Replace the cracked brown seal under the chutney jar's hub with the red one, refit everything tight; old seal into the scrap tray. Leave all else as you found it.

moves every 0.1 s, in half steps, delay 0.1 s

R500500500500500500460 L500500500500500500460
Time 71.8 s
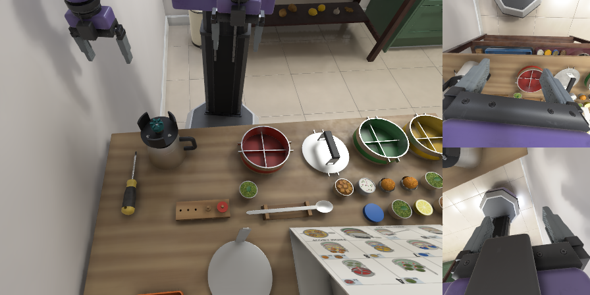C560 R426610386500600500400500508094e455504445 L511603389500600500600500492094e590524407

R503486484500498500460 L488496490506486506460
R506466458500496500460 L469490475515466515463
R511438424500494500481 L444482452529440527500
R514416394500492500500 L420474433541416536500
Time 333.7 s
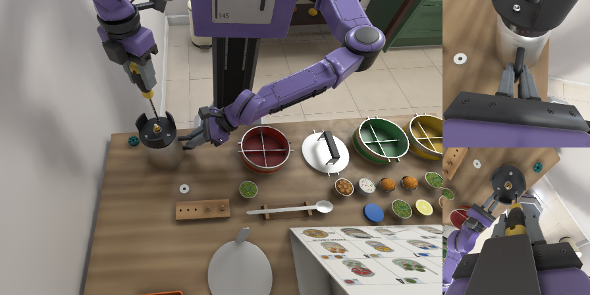C560 R457599352501600500418500558033e453525434 L477654346424564491489500599014e593601386

R500504502502658502500
R500498502502632502500
R500492500502592502500
R500490500500508502500
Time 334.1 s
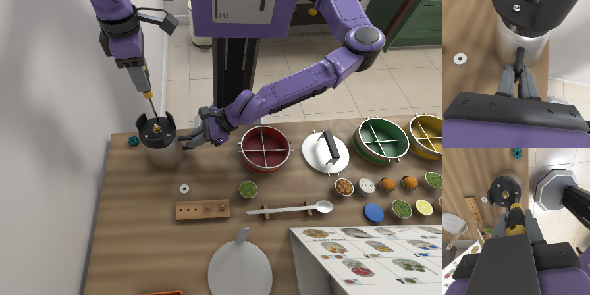C560 R457599352501600500491500600033e466526434 L477654346424564491489500599014e593601386

R500492500500430502500
R500496500500372500500
R502498500500348500500
R502498500500340500500
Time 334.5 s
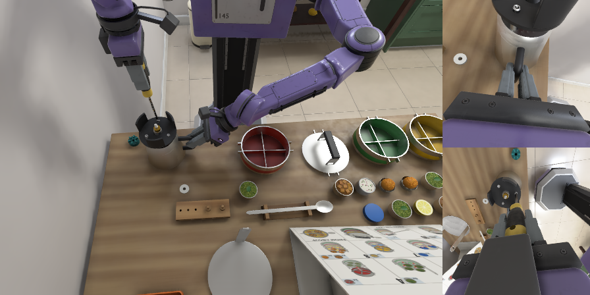C560 R457598353500600500476500597033e465526434 L477654346424564491489500599014e593601386

R502498500500338500500
R502498500500338500500e406508497
R502498500500338500500
R502498500500338500500
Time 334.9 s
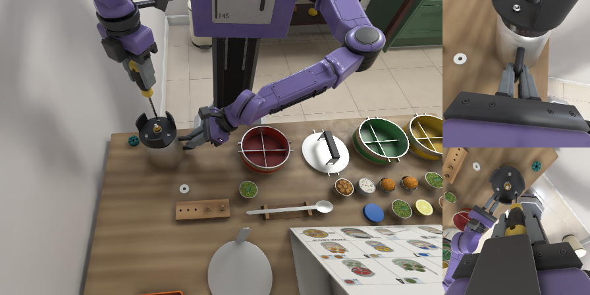C560 R457598353500600500410500543033e452525434 L477654346424564491489500599014e593601386

R500498500500338500500
R500500500500338500500
R500500500500338500500
R500500500500338498500e417544483
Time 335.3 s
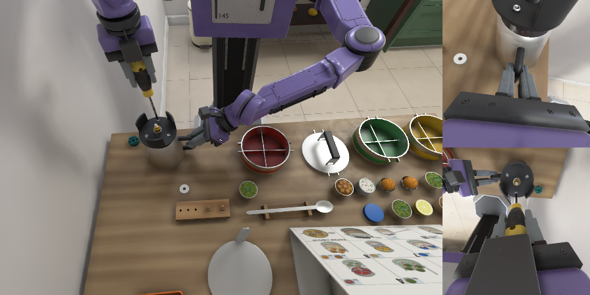C560 R457598353500600500410500456033e437529433 L477654346424564491489500599014e593601386

R500498502500346500500
R500498500498388500500
R500498500498436500500
hold
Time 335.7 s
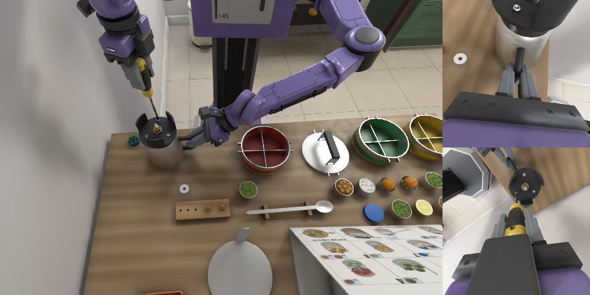C560 R457598352500600500472500404033e426535430 L477654346424564491489500599014e593601386

hold
hold
hold
R500506500500482500500
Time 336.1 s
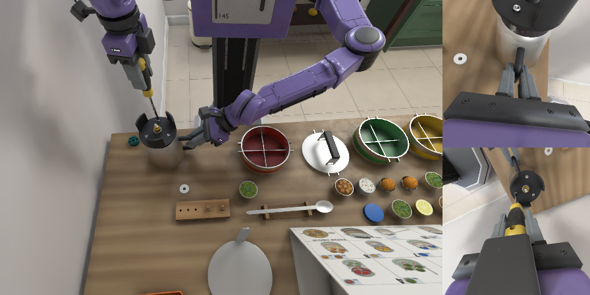C560 R457598352500600500483500401033e424536430 L477654346424564491489500599014e593601386

R500512502500474500500
R500512502500514500500
R500508500500576500500e528480507
R502504500500628498500
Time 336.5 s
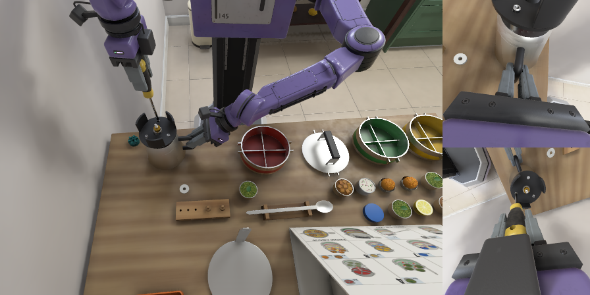C560 R457599353500600500486500401033e423537429 L477654346424564491489500599014e593601386

R502504498500652500500
R500504498500660498500
R500504498500664498500
R498504498500664498500e584470511
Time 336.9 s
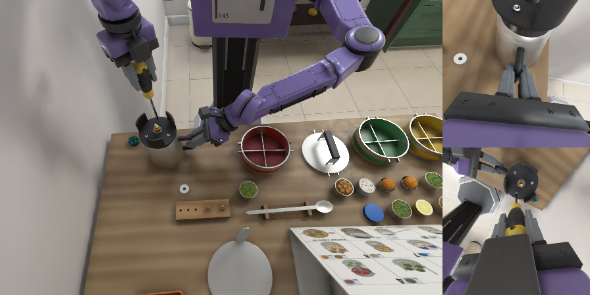C560 R457599353500600500419500441033e433531432 L477654346424564491489500599014e593601386

R498504498500664500500
R498504498502664500500
R498504498500664500500
R498504500500666500500
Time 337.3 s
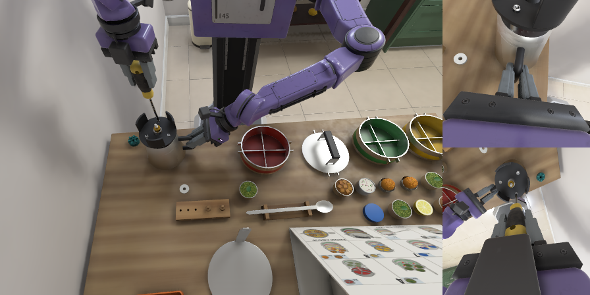C560 R457599352501600500404501527033e446527434 L477654346424564491489500599014e593601386

R498504500500664502500
R498504500502664502500
R500504500502660502500
R500498500502634502500
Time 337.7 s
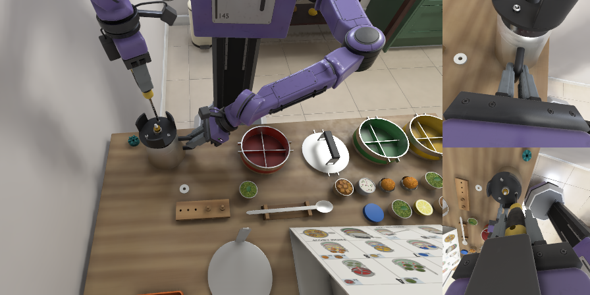C560 R457599352501600500461500592033e460525434 L477654346424564491488500599014e593601386

R500492502500594502500
R500490502500510502500
R498490502500432502500
R500494500500372500500e432490504
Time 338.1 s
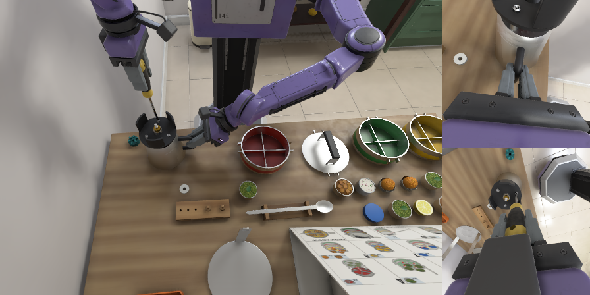C560 R457599353500600500502500600033e469526434 L477654346424564491489500599014e593601386

R500498498500348500500
R502500498500340500500
R502500500500338500500
R502498500500338500500
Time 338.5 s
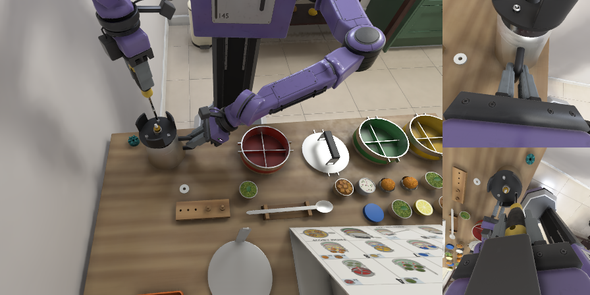C560 R457598352500600500429500571033e458525434 L477654346424564491489500599014e593601386

R500498500500338500500
R500498500500338500500e406520493
R500498502500338500500
R502498502500338500500
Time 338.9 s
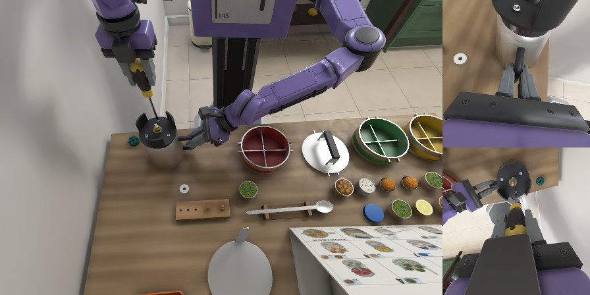C560 R457598352500600500401500488033e444527434 L477654346424564491489500599014e593601386

R500500500500338500500
R500500500498338498500
R500500500500342498500e423546481
R500506500498368500500
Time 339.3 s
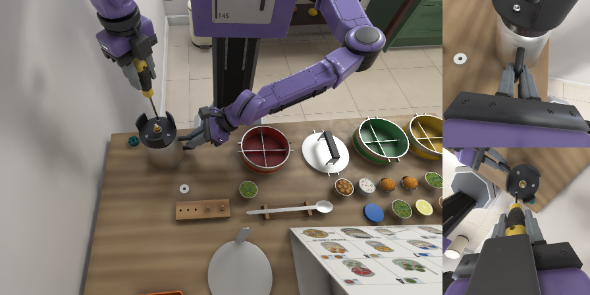C560 R457598353500600500447500415033e431532431 L477654346424564491489500599014e593601386

R500510500500410500500
R500512500500492500500
R502508500500570500500
R502504500500628500500e551466518
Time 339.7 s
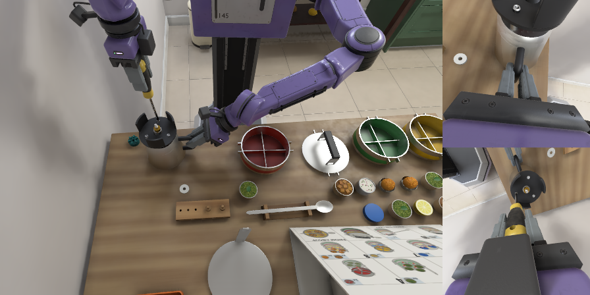C560 R457599353500600500486500401033e423537429 L477654346424564491489500599014e593601386

R502504500500654500500
R500504498500662498500
R500504498500664498500
R500504498500666500500
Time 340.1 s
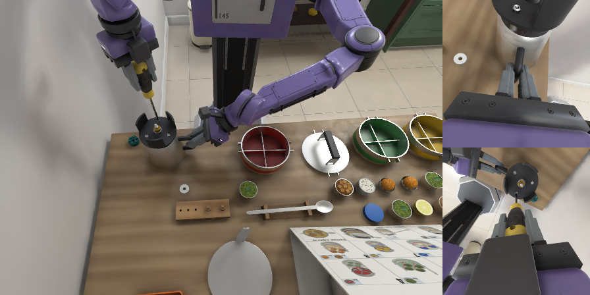C560 R457599353500600500419500441033e432531432 L477654346424564491489500599014e593601386

R500504498500666500500
R498504498500666500500e588478507
R498504498500666500500
R498504500500666500500
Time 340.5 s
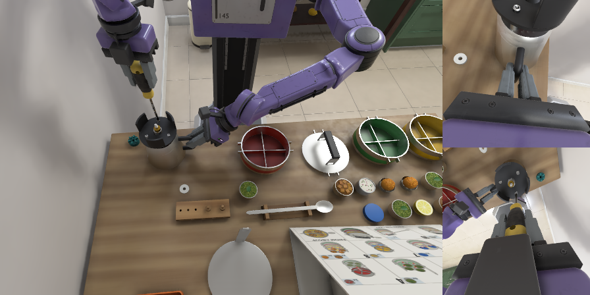C560 R457599353500600500404500527033e446526434 L477654346424564491489500599014e593601386

R498504500500666500500
R498504500500664502500
R498504500502656502500
R498504500502616502500
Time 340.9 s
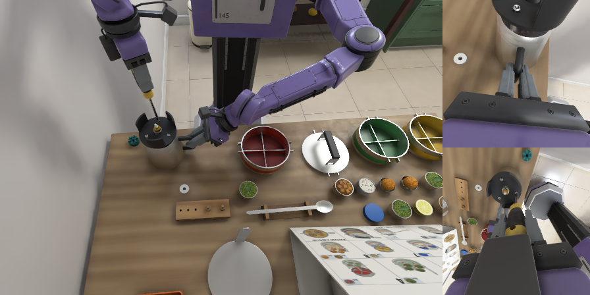C560 R457599353501600500461500592033e460525434 L477654346424564491489500599014e593601386

hold
R498504502500528502500
hold
hold
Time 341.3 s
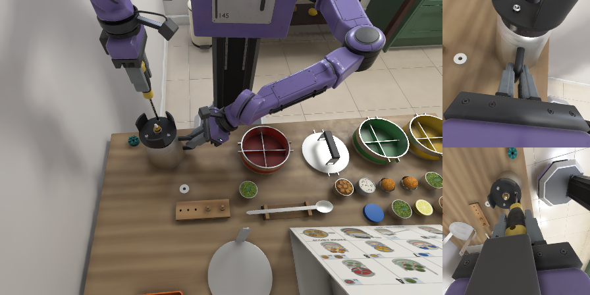C560 R457599352501600500498500600033e467526434 L477654346424564491489500599014e593601386

hold
R498498500502520502500
R498492502502528502500
R498490502502488502500
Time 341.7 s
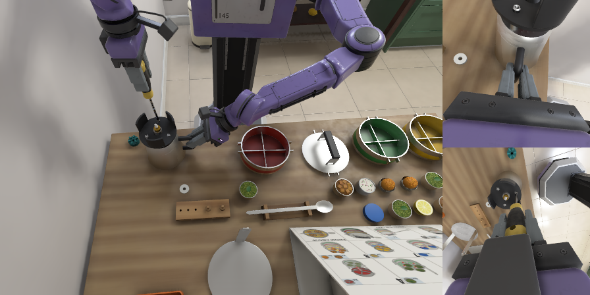C560 R457599353501600500503500600033e467526434 L477654346424564491489500599014e593601386

R500490502500426502500
R500494502500372500500
R502498500500348500500
R502500500500340500500
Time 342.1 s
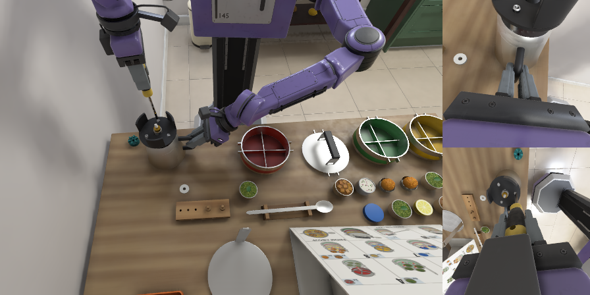C560 R457598353500600500466500594033e464525434 L477654346424564491489500599014e593601386

R502498500500338500500e410504501
R502498500500338500500
R500498500500338500500
R498498500498338498500
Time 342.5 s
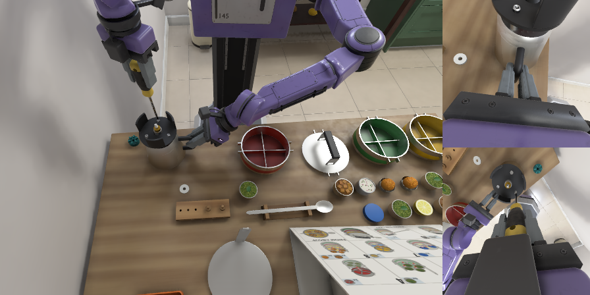C560 R457598353500600500405500533033e451526435 L477654346424564491489500599014e593601386

R498498502498338498500
R498498502500338500500
R498500500500338500500e415538483
R500500498500338500500
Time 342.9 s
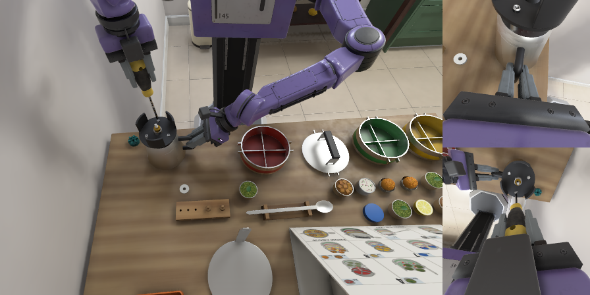C560 R457598353500600500416500446033e437529433 L477654346424564491489500599014e593601386

R500500498498344500500
R498506498498368500500
R498512500498410500500
R500512500500490500500e490508496
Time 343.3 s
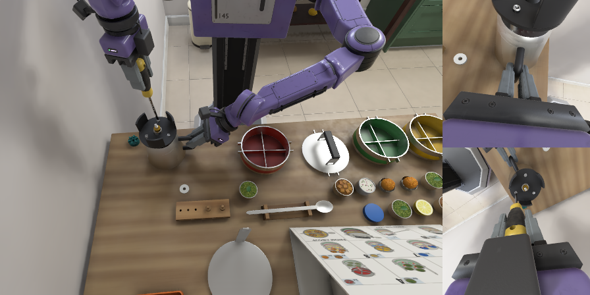C560 R456599353500600500482500402033e425536430 L477654346424564491489500599014e593601386

R502508500500570500500e524482507
R502504500500628500500e552464514
R502504500502654500500
R502504500502662500500
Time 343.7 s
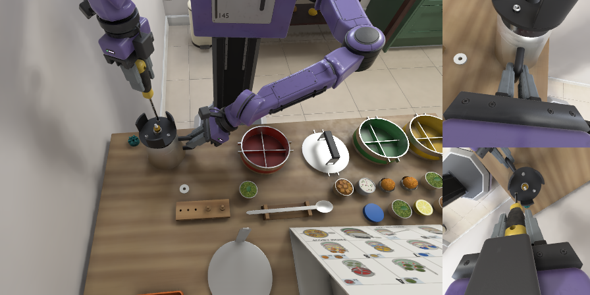C560 R457600353500600500452500412033e426535430 L477654346424564491489500599014e593601386

R502504500502664500500
R502504500502666500500
R500504498502666500500e590474511
R498504498502666500500
